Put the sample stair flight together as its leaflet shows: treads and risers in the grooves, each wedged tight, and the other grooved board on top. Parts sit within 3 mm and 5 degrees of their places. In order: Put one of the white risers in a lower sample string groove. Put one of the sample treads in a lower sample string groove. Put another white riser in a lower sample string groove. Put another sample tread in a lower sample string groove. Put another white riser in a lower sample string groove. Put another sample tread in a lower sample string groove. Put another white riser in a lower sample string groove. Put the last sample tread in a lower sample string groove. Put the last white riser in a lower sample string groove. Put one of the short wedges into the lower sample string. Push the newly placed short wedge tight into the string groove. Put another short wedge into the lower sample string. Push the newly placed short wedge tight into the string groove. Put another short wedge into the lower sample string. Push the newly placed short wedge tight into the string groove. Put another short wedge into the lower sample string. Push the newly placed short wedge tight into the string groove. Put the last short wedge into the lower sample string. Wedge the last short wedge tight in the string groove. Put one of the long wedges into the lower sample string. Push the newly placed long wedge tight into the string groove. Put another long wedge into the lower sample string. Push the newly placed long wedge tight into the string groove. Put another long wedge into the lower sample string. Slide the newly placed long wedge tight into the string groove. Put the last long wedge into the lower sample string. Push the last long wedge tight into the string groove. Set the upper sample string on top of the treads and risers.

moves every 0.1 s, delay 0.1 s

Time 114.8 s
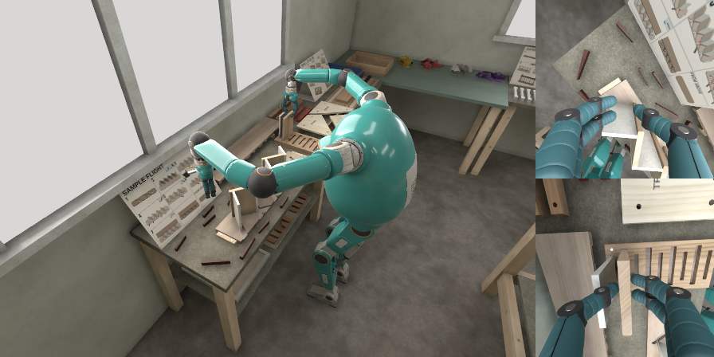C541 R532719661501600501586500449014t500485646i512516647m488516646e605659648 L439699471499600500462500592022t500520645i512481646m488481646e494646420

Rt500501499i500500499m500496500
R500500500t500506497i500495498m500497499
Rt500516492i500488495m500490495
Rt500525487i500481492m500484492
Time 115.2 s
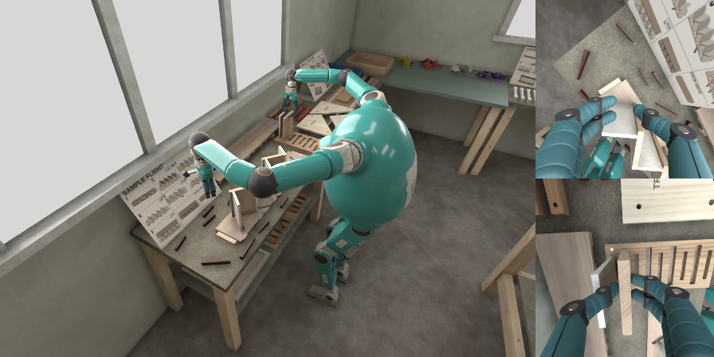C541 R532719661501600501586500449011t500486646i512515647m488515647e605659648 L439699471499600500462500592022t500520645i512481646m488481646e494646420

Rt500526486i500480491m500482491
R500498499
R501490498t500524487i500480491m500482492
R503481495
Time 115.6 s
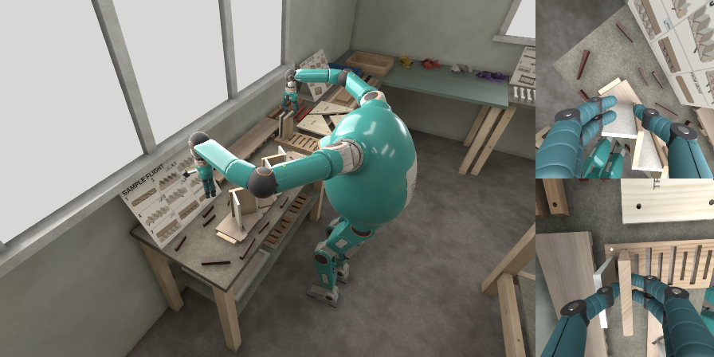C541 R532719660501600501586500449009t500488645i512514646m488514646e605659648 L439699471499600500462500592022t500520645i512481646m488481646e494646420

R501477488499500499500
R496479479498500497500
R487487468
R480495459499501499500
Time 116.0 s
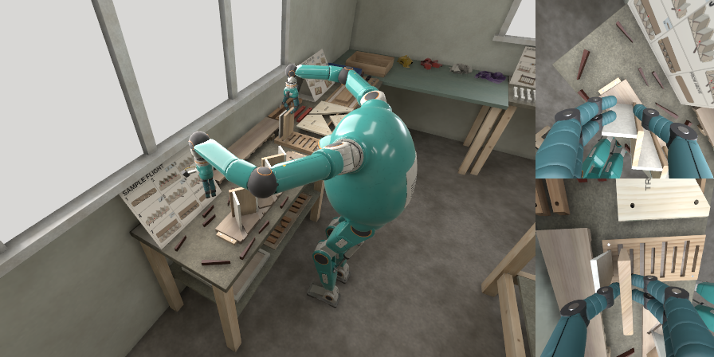C541 R532711655503600500586497449009t500488645i512514646m488514646e604655647 L439699471499600500462499592022t500520645i512481646m488481646e494645420

R479499454499501499500
R481499453499502499500e476501493
R493500452499506499500e486499495
R506500453499512500500
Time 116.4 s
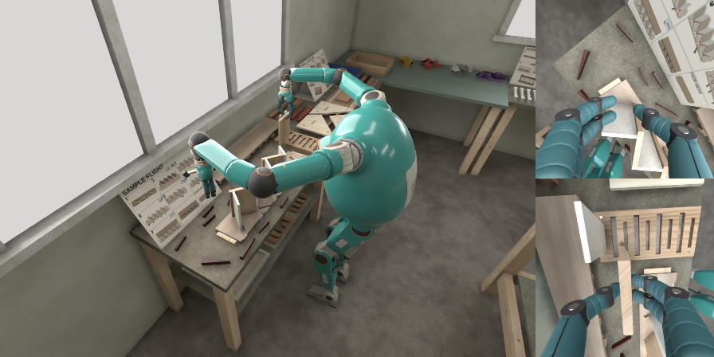C541 R522709633505600499584495446009t500488645i512514646m488514646e593656644 L439699471500600500462500592022t500520645i512481646m488481646e494646420

R517500457499516501500
R523501460499518500500
R524499460499518500500
R523499460499518501500
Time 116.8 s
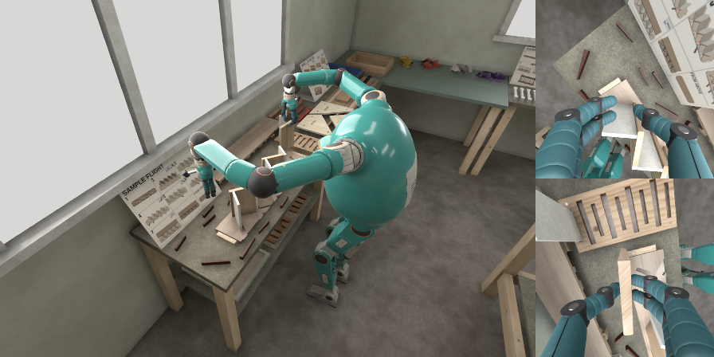C541 R530710614503600498569496428009t500488645i512514646m488514646e597656645 L439699471499600500462500592022t500520645i512481646m488481646e494645421

R524500460499519501500
R523500461499519500500e500497500
R518501460499518500500
R510503461500516500500
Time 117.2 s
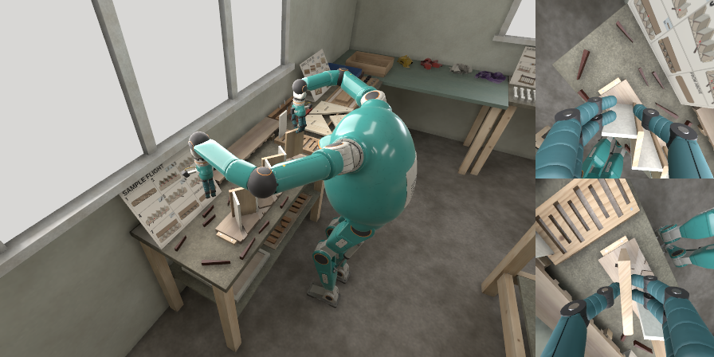C541 R540710596501600497546497411009t500488645i512514646m488514646e596656645 L439699471499600500462500592022t500520645i512481646m488481646e494645420

R496505471500510500500
R484505483499504500500
R487504494
R495501499
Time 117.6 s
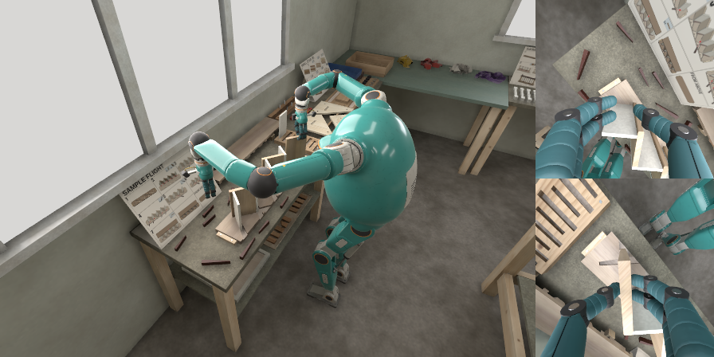C541 R538712585501600497535497406009t500488645i512514646m488514646e588659642 L439699471499600500462500592022t500520645i512481646m488481646e494645421

hold
R500499500
Rm500481491
hold
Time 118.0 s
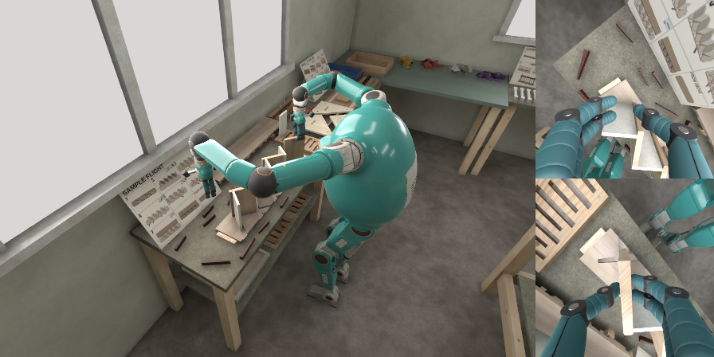C541 R537712585500600496535496406009t500488645i512514646m488514646e588659642 L439699471499600500462499592022t500520645i512481646m488481646e494645421

hold
hold
R501506500501500501500
R501512501502501501500
R500513500502501501500
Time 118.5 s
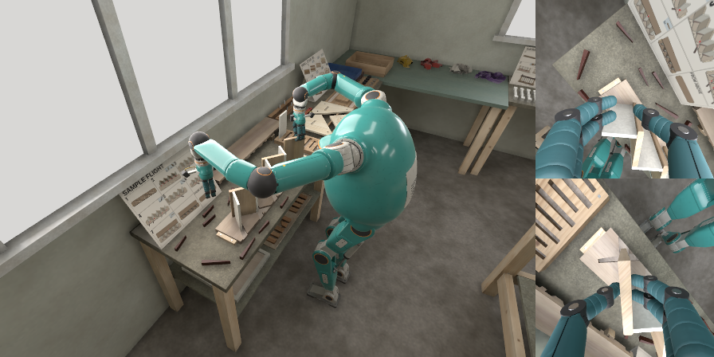C541 R538714585500600497535498406009t500488645i512514646m488514646e588660642 L439699471499600500462499592022t500520645i512481646m488481646e494645420

R497511500
R492506500499500500500
R487501501
R487500500499501500500
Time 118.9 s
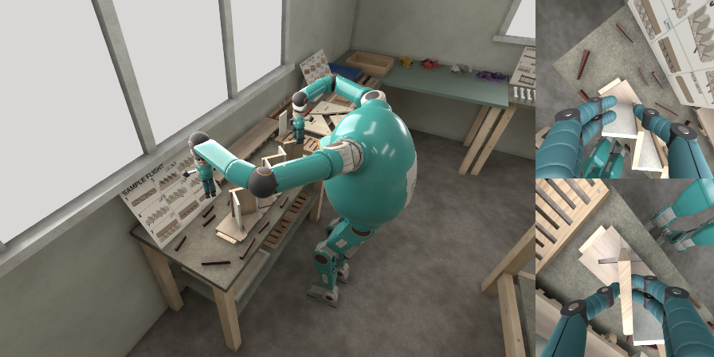C541 R535718585499600498534498406009t500488645i512514646m488514646e586662641 L439699471499600500462500592022t500520645i512481646m488481646e494645420

R489500497
R490499496
R490499497
R490499496
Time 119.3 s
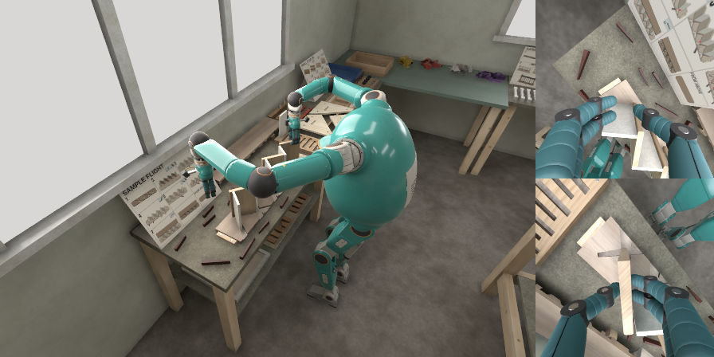C541 R531718584500600497533497406009t500488645i512514646m488514646e583663640 L439699471499600500462500592022t500520645i512481646m488481646e494645420

R490500496
R492501497
R494501497501499501500
R497501497
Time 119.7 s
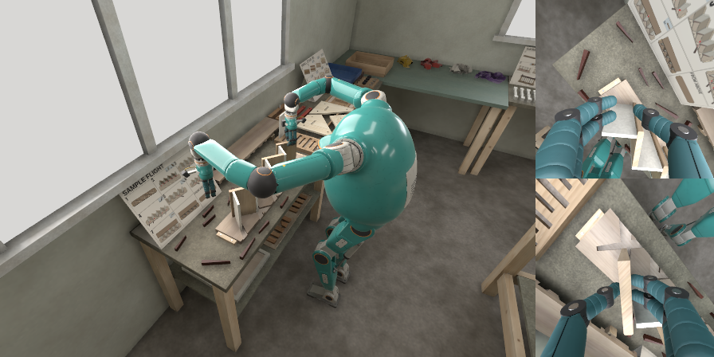C541 R526719583500600497533497406009t500488645i512514646m488514646e579663637 L439699471499600500462500592022t500520645i512481646m488481646e494645421

R499501498
R500501499
hold
hold
R500501500t500512495i500490497m500490496
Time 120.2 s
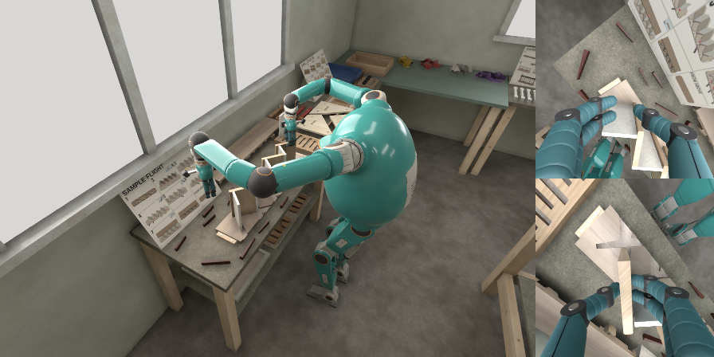C541 R526719582499600498534499406009t500488645i512514646m488514646e578663637 L439699471499600500462500592022t500520645i512481646m488481646e494645421

Rt500499500i500499500m500499500
Rt500498500i500501500m500501500
Rt500498500i500503500m500503500
Rt500497500i500504500m500504500
Rt500492500i500507500m500507500
hold
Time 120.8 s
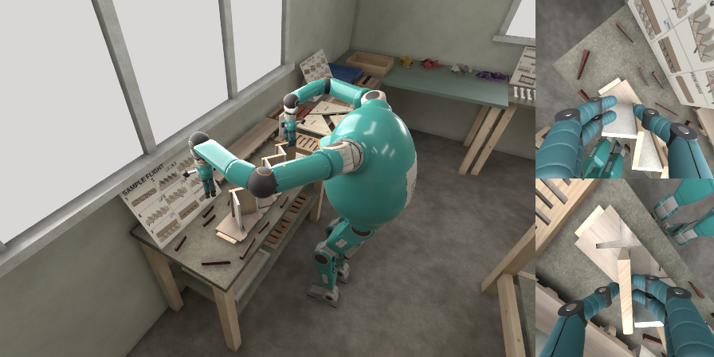C541 R526719582499600498534499406016t500484646i512517647m488518646e578664637 L439699471500600500462500592022t500520645i512481646m488481646e494645421

Ri500503500m500503500
hold
hold
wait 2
R500489500t500502500i500499500
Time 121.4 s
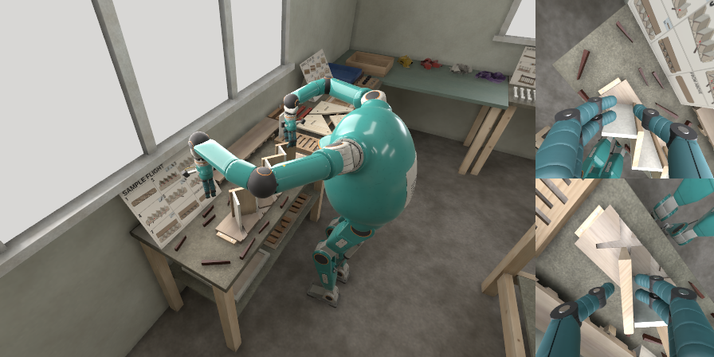C541 R526719582499600498534499406027t500477646i512522647m488522646e578664637 L439699471499600500462500592022t500520645i512481646m488481646e494645421

R499478500t500508498i500494499m500495499
R496473502500498500500t500504500i500497500m500497500
R493476506500496499500t500506498i500495499m500495499
R488486514501492499500t500514495i500489497m500489497
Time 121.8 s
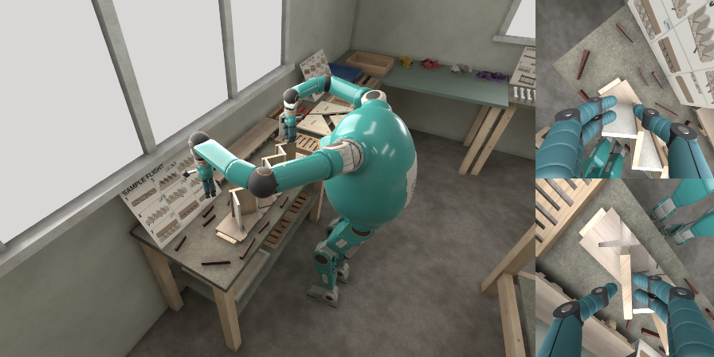C541 R525710583499600498536499407019t500482645i512518646m488519646e577658637 L439699471499600500462499592022t500520645i512481646m488481646e494645420

R486496523501489500500t500502500i500499500m500499500
R490501528500489500500t500496502i500502501m500501501
R495501531500490500500t500491503
R498501531501492500500
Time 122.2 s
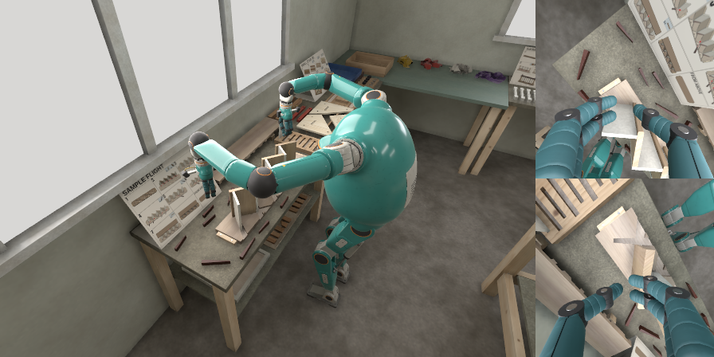C541 R520708591500600499548499412011t500487644i512515646m488515645e579658638 L439699471499600500462500592022t500520645i512481646m488481646e494645421

R499501531501493500500e514495508
R499501531501493500500
R500500532501493500500
R501500532500493500500
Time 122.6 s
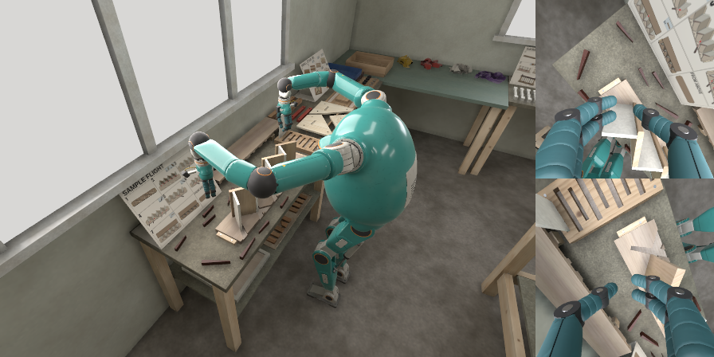C541 R519709607501600499560499420018t500481645i512517646m488517646e586656642 L439699471499600500462500592022t500520645i512481646m488481646e494646420

R501500531500493500500
R501501531501493500500
R502501532501494500500
R502501532501494500500
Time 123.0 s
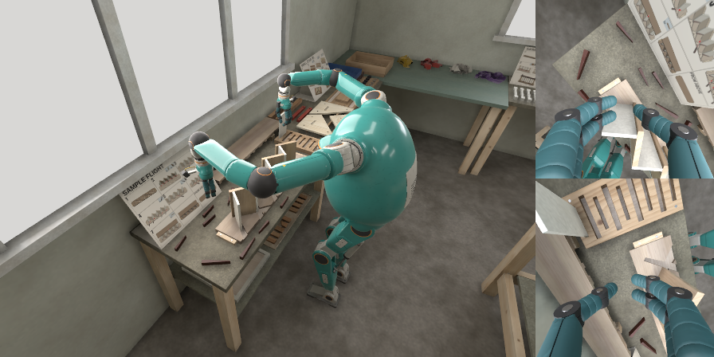C541 R520709621501600500568499427018t500481645i512517646m488517646e591656644 L439699471499600500462499592022t500520645i512481646m488481646e494646420

R502501531501494500500
R502501531500494500500
R502500532500494500500
R502500531501494500500
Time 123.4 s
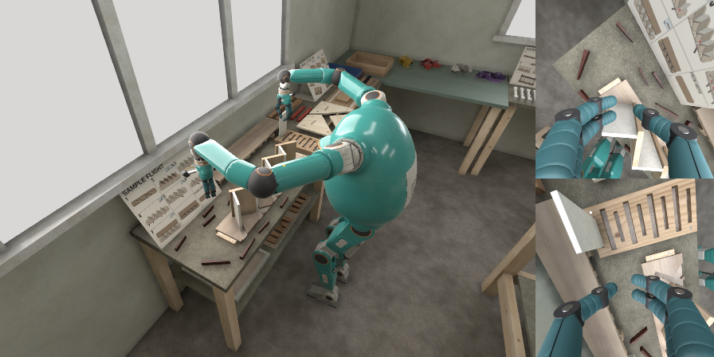C541 R521709634501600500574499432018t500481645i512517646m488517646e594656645 L439699471499600500462499592022t500520645i512481646m488481646e494646420

R501500531501494500500
R501501531501493500500
R501501531500493501500
R502500531500494501500e501496500
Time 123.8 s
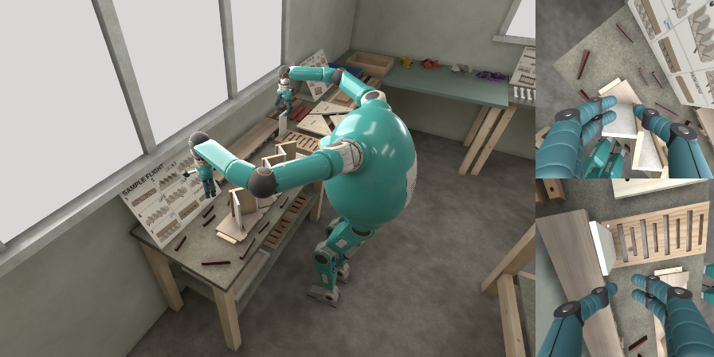C541 R521709648501600501580499440018t500481645i512517646m488517646e595656645 L439699471499600500462499592022t500520645i512481646m488481646e494646420

R502500530501494500500
R501503523501495500500
R500508514501497500500
R499505507
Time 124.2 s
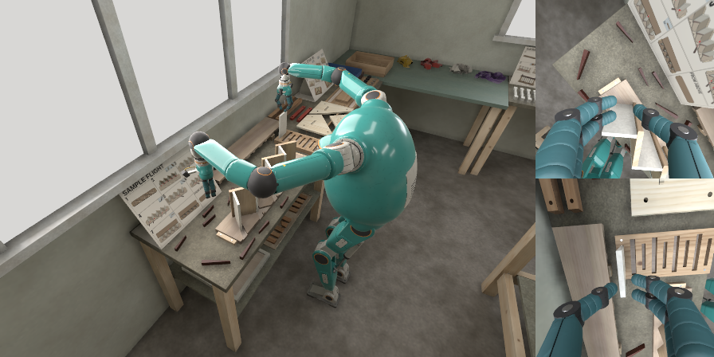C541 R522710661501600501585499448018t500481645i512517646m488517646e594656645 L439699471499600500462500592022t500520645i512481646m488481646e494645421

hold
R500500500500500500500
hold
hold
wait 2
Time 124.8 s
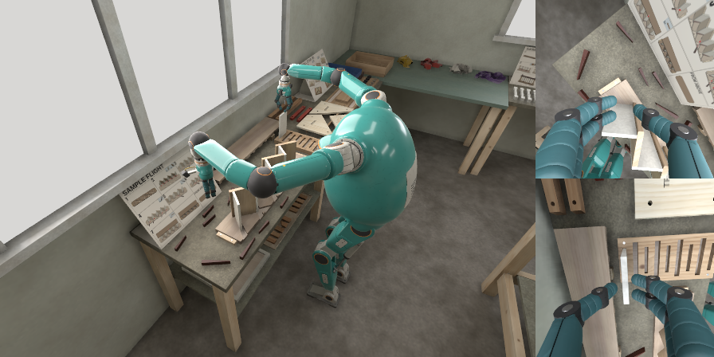C541 R522711662501600501586500448018t500481645i512517646m488517646e594656645 L439699471499600500462500592022t500520645i512481646m488481646e494645421

hold
R501506499
R502512499500499500500
R502513499
R501511500
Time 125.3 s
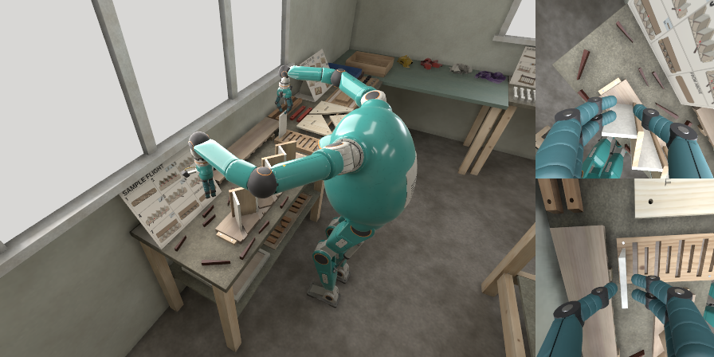C541 R523715661501600501586500449018t500481645i512517646m488517646e595658645 L439699471499600500462500592022t500520645i512481646m488481646e494645421

R500510500
R499509500
hold
R500502500
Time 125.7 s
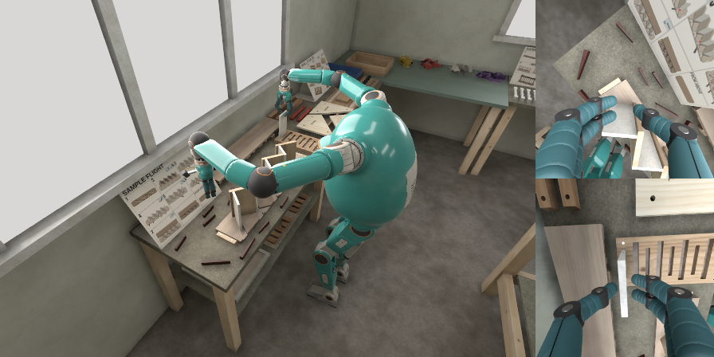C541 R522719662501600501586500449018t500481645i512517646m488517646e595660645 L439699471499600500462500592022t500520645i512481646m488481646e494645421

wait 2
R499500500t500504500i500496500m500497500
R498500501t500505500i500495500m500496500
Rm500496500
Rt500505500i500495500m500496500
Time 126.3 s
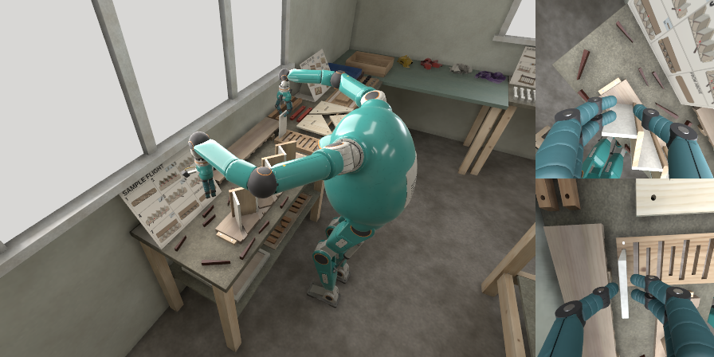C541 R522719662501600501586500449014t500484645i512515647m488515646e595660645 L439699471499600500462500592022t500520645i512481646m488481646e494645421

Rt500505500i500495500m500496500
Ri500495500m500496500
Rt500501500i500499500m500499500
Rt500510495i500492496m500493497
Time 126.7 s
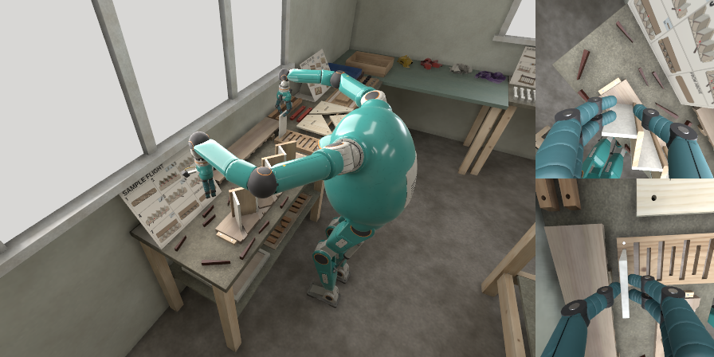C541 R522719662501600501586500449007t500487646i512511647m488512647e594660645 L439699471499600500462499592022t500520645i512481646m488481646e494645421

R500499499t500519490i500485493m500487494
R502491498t500525486i500480490m500481491
R503481495m500482491
R500478486499500499500m500481491
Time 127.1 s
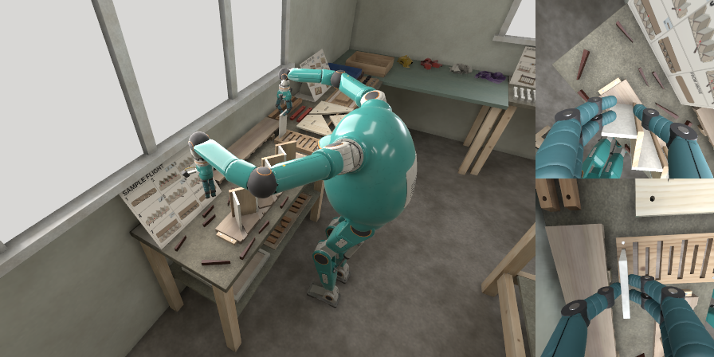C541 R523716661501600501586500449004t500489645i512510646m488511646e595659645 L439699471499600500462500592022t500520645i512481646m488481646e494645421

R495479477498500497500
R486488466
R480496457e480498493
R479500452499499499500e478499491
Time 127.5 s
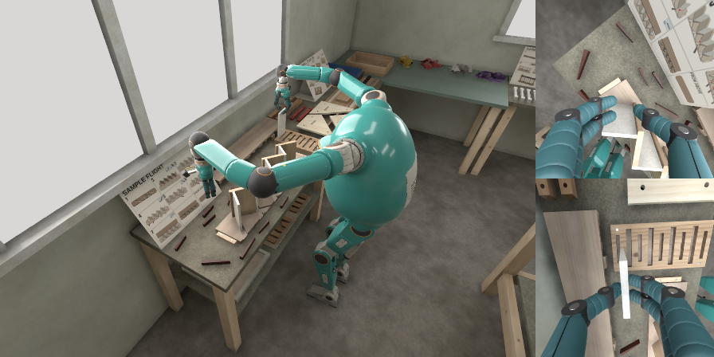C541 R517710646504600500586497449004t500489645i512510646m488511646e590656643 L439699471499600500462500592022t500520645i512481646m488481646e494645421

R483500452499497499500e479501491
R498500456499492499500e492501497
R514500462500485499500
R524499468500482500500
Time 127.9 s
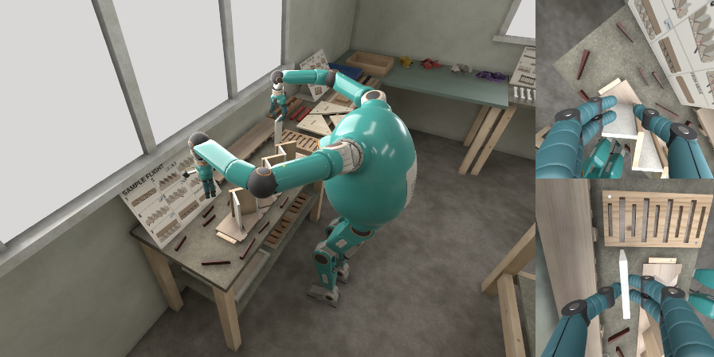C541 R516710627505600500592495461004t500490645i512510646m488511646e586656642 L439700471500600500462500592022t500520645i512481646m488481646e494646421

R527500471499481500500
R528501472499481500500
R527500472500482500500
R527500472500482499500
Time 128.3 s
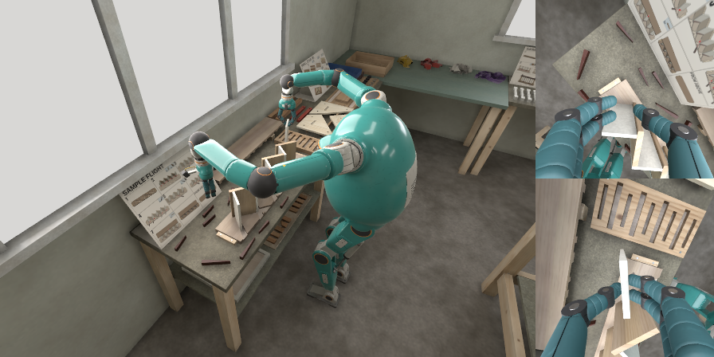C541 R528710614504600501599496489004t500490645i512510646m488511646e593656644 L439699471499600500462499592022t500520645i512481646m488481646e494645420

R527500472499481499500
R527500472499481500500e509497503
R526501472500481500500e505496502
R522502471500482499500
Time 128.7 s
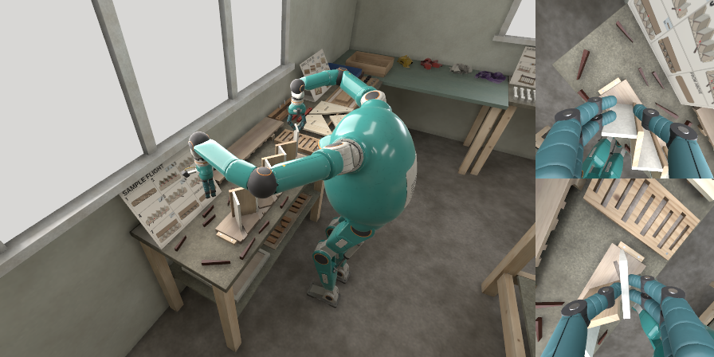C541 R539710603504600502599496514004t500490645i512510646m488511646e597656645 L439699471500600500462500592022t500520645i512481646m488481646e494646420

R515502471499483499500
R499504477499489500500
R484507485500496500500
R486505493
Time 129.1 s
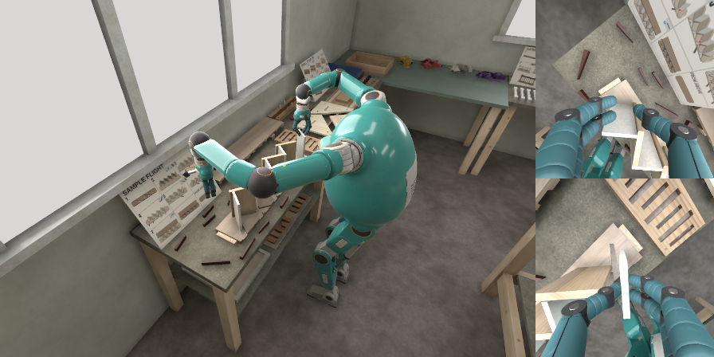C541 R541712591504600503594495534004t500490645i512510646m488511646e590658643 L439699471499600500462500592022t500520645i512481646m488481646e494646420

hold
hold
hold
hold
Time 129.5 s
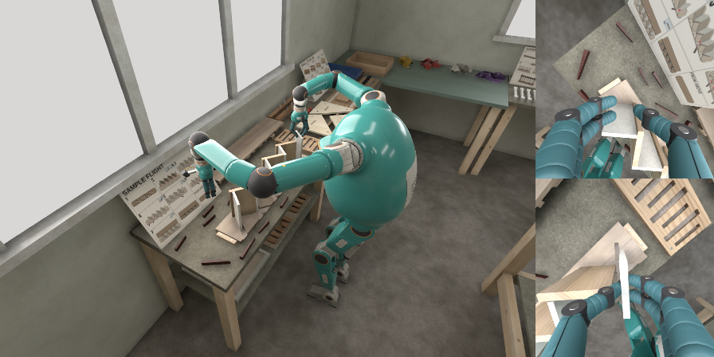C541 R540712591504600503594495534004t500490645i512510646m488511646e589658643 L439699471499600500462499592022t500520645i512481646m488481646e494646420

R499500500
hold
hold
hold
R495504498
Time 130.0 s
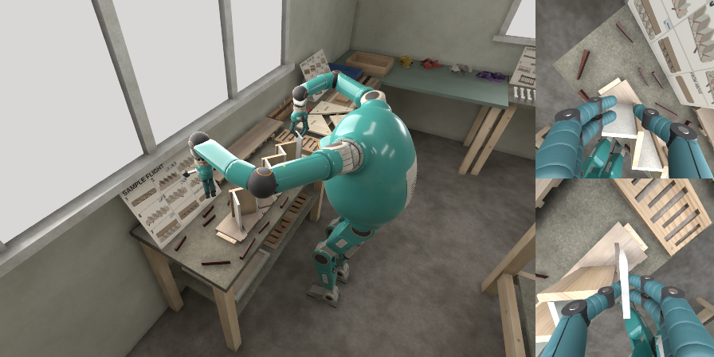C541 R539712591504600503594495534004t500490645i512510646m488511646e589658643 L439699471499600500462500592022t500520645i512481646m488481646e494646420

R491508497
R492509497500500499500
R494509498
R496508500500501500500
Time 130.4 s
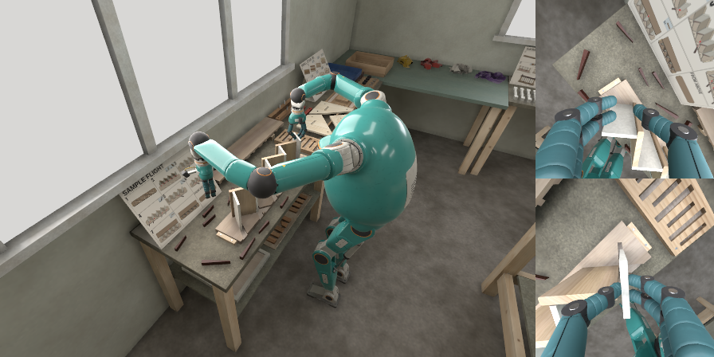C541 R537715590505600503594495534004t500490645i512510646m488511646e586660642 L439699471499600500462500592022t500520645i512481646m488481646e494646420

R498507503
R498503506
R496500508
R495500509
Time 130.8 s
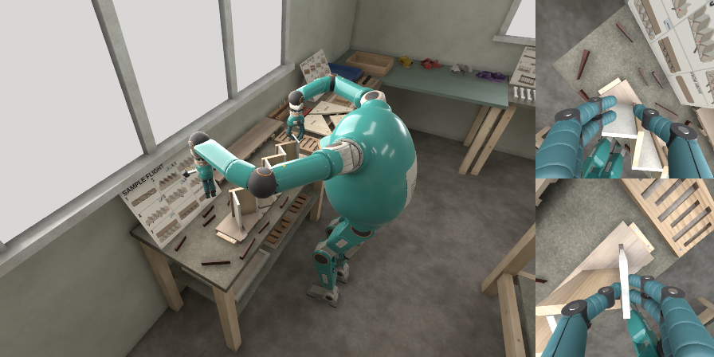C541 R535718591505600503594495533004t500490645i512510646m488511646e586662642 L439699471499600500462500592022t500520645i512481646m488481646e494646420

R496500508
R498501505
R499503502
R500504500
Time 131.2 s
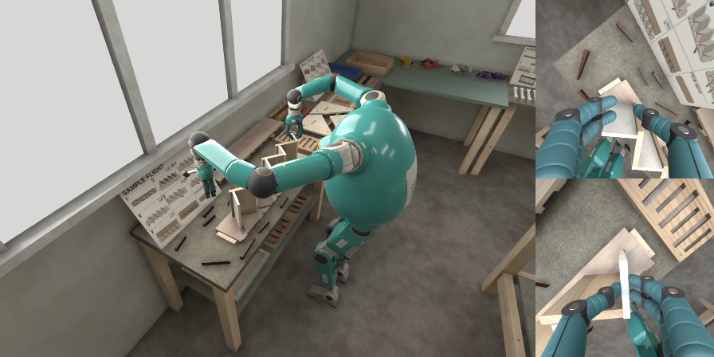C541 R534718594505600503594495533004t500490645i512510646m488511646e587662642 L439699471499600500462499592022t500520645i512481646m488481646e494646420

hold
R500502500
hold
Rt500522488i500480490
hold
Rt500517492i500485493m500485493
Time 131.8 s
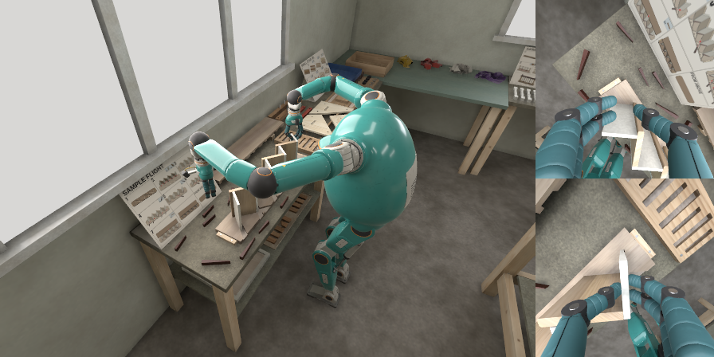C541 R533719594505600503594495533005t500489645i512511647m488511646e587662642 L439699471499600500462500592022t500520645i512481646m488481646e494646420

Rt500506498i500495498m500495498
Rt500499500i500501500m500501500
Rt500498500i500502500m500502500
Rt500497500i500503500m500503500
Rt500496500i500504500m500504500
Rt500493500i500506500m500506500
hold
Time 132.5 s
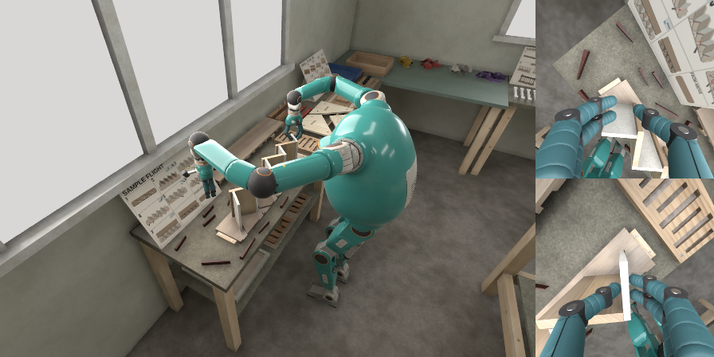C541 R533719595505600503594495533013t500485645i512515647m488515646e587662642 L439699471499600500462500592022t500520645i512481646m488481646e494646420

Rm500503500
hold
hold
hold
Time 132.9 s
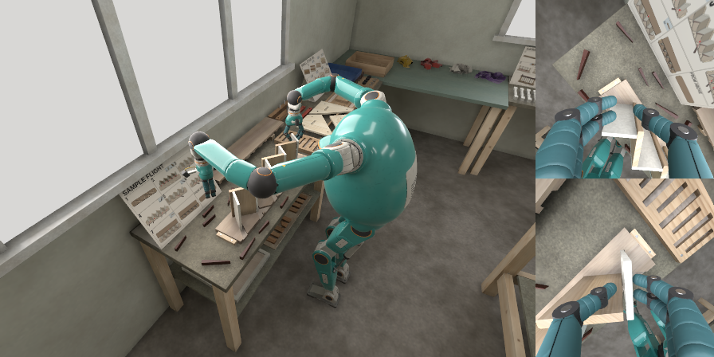C541 R533719594505600503594495533021t500480645i512519647m488519646e587662642 L439699471499600500462499592022t500520645i512481646m488481646e494646420

hold
hold
R500489500
R500479500
R500475500
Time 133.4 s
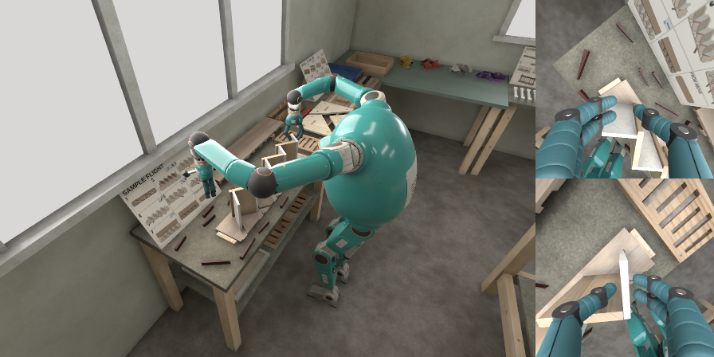C541 R533716594505600503594495533022t500480645i512519647m488519646e587660642 L439699471499600500462500592022t500520645i512481646m488481646e494646420

R501476500
R500485500
hold
hold
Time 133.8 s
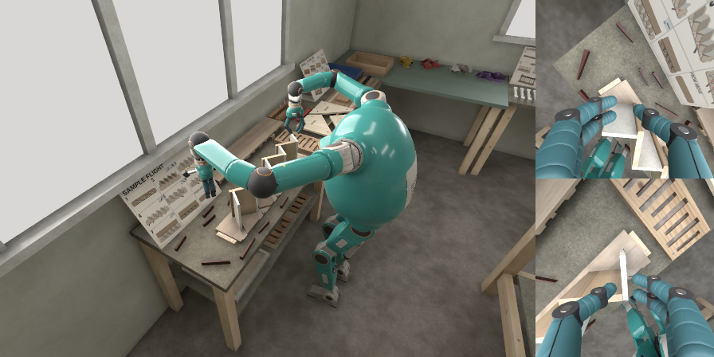C541 R533708594504600503594495533022t500480645i512519647m488519646e587657642 L439699471499600500462499592022t500520645i512481646m488481646e494646420

hold
hold
B499503500
B498507500
R500500499 B496512500
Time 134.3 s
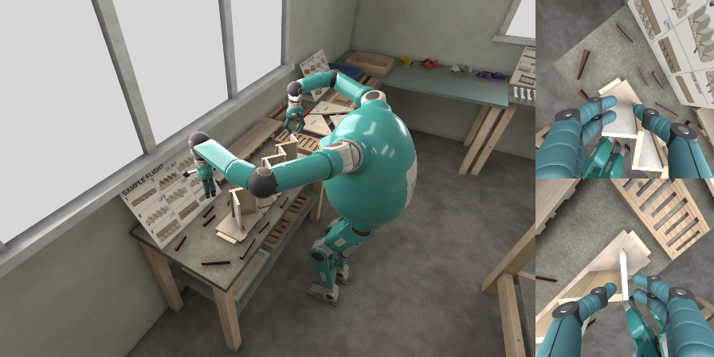C541 R533708594505600503594495533022t500480645i512519647m488519646e587657641 L439699471499600500462500592022t500520645i512481646m488481646e494646420

B495517500
B494522500
B492526499
B491529499
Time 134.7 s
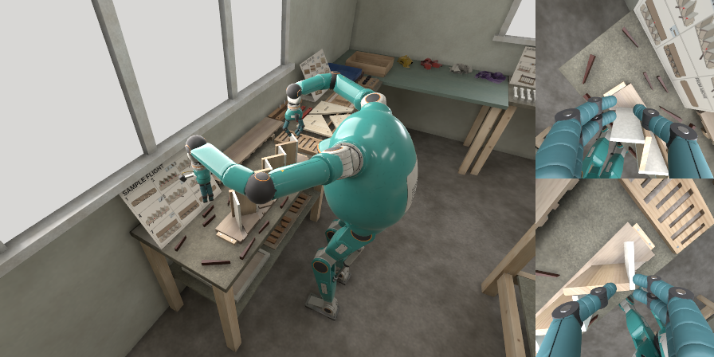C541 R531708586505600503594495533022t500480645i512519647m488519646e584657631 L436699462499600500462500592022t500520645i512481646m488481646e491646410

B490531500
B490533500
B490535499
B489536499
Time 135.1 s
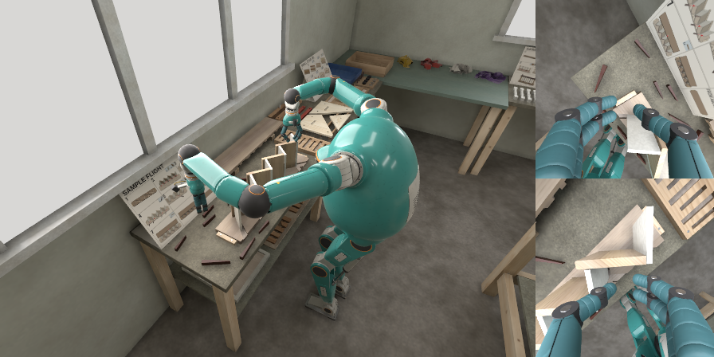C541 R528708571505600503594495533022t500480645i512519647m488519646e581657616 L433699448499600500462500592022t500520645i512481646m488481646e487646395

B489536500
B489535500
B490534500
R500500501499499500500 B490532500
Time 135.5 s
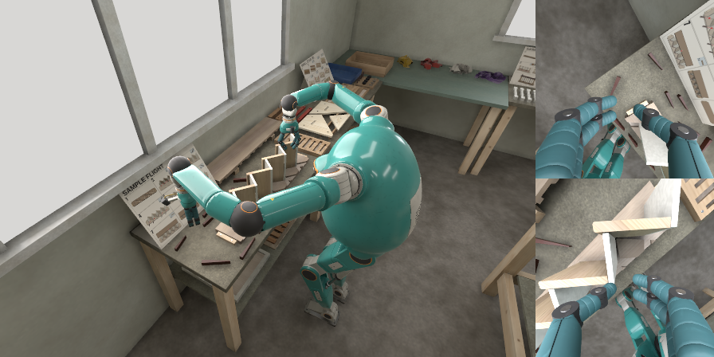C541 R524708555505600503594495533022t500480645i512519647m488519646e577657600 L428699431499600500462499593022t500520645i512481646m488481646e483646379

B491529499
R500500500500500500500 B492525499
B494521500
B495517500
